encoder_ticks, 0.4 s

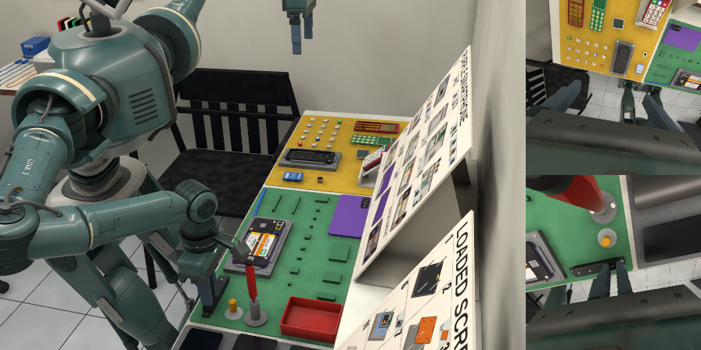R joints 83 73 -104 129 -104 76 -121, 326 -282 37, 0 0 -100, 0 -100 0, 12. L joints -12 122 30 110 125 -92 33, 365 337 320, 0 0 -100, 0 -100 0, 110. Torso joints 368. Base. Camera 698 -992 759, -28 81 -51, 95 29 -7
2996,2876,868,3520,860,2914,669,12,1907,3439,2390,3301,3465,1002,2423,110,368,0,0,2048

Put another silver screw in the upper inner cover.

3015,2867,827,3515,852,2893,677,12,1907,3438,2390,3301,3465,1002,2423,110,368,0,0,2048
